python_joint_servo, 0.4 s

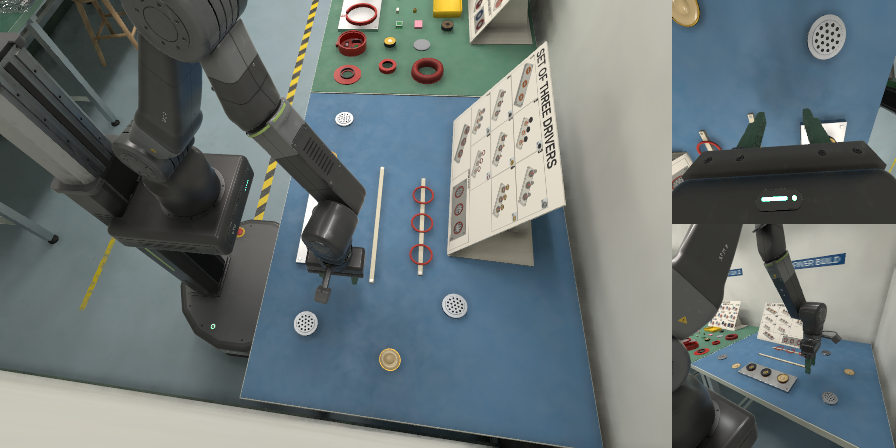R joints 15 44 102 1 34 74, 451 -174 64, 0 1 -100, -100 0 0, 53. Torso joints 493. Base. Camera 551 -449 840, -14 46 -88, 99 13 -9
arm.servo_j([0.268, 0.775, 1.779, 0.011, 0.591, 1.298])
arm.gripper.move(0.053)
torso.move(0.493)
base.move(0.000, 0.000, 0.000)

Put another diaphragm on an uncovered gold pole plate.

arm.servo_j([0.377, 0.884, 1.505, 0.003, 0.753, 1.195])
